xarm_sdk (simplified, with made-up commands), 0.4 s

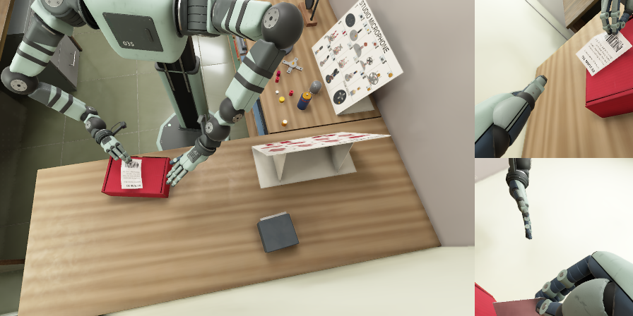R 440 -58 924, 56 65 -51, 33 38 86, 0, tips 12 35 103, 19 42 105, 5 44 104, -8 37 47. L 466 199 1000, 7 -7 -99, -68 72 -10, 24, tips 47 -87 63, 22 -118 84, 4 -129 85, -14 -122 82. Base. Camera 709 370 1754, -36 -3 -93, -11 99 2
right.set_servo_cartesian([439.8, -57.8, 923.8, 120.3, -0.1, 139.2])
right.set_gripper_position(0)
right.move_thumb(12.4, 35.4, 103.4)
right.move_index(19.1, 41.8, 105.3)
right.move_middle(5.5, 44.1, 104.4)
right.move_ring(-8.4, 36.6, 47.1)
left.set_servo_cartesian([465.9, 198.5, 999.8, -174.2, -0.1, -136.6])
left.set_gripper_position(251)
left.move_thumb(46.5, -87.3, 62.6)
left.move_index(22.1, -118.2, 84.4)
left.move_middle(3.7, -129.3, 85.4)
left.move_ring(-14.3, -121.7, 81.7)
base.move(0.0, 0.0, 0.0)

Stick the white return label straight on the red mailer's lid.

right.set_servo_cartesian([430.1, -70.1, 898.2, 120.3, -0.1, 139.2])
right.move_thumb(13.7, 43.4, 100.4)
right.move_index(18.0, 35.6, 102.7)
right.move_middle(5.0, 40.7, 102.7)
left.set_servo_cartesian([459.9, 131.9, 924.2, -170.5, 0.3, -143.6])
left.set_gripper_position(258)
left.move_thumb(46.7, -87.7, 62.7)
left.move_index(22.9, -120.1, 81.6)
left.move_middle(4.3, -129.1, 84.9)
left.move_ring(-14.4, -121.7, 81.7)
base.move(0.1, 0.1, 0.0)
